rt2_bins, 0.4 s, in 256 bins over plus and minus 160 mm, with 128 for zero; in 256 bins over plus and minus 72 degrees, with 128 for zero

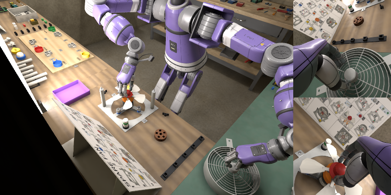R 423 42 115, 0 0 -100, 96 26 0, 34, tips 15 22 124, 24 71 125, 6 71 125, -10 41 63. L 366 595 103, 0 0 -100, -64 77 0, 43, tips 15 -18 125, 23 -75 125, 6 -76 125, -10 -40 66. Base. Camera 841 566 727, -52 -49 -70, -72 70 4

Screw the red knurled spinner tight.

0 127 128 128 128 128 203 168 128 128 128 128 128 128 127 127 129 128 128 128 128 128 128 128 128 128 143 128 128 128 128 128 128 128 128 128 128 128 128 128 128 128
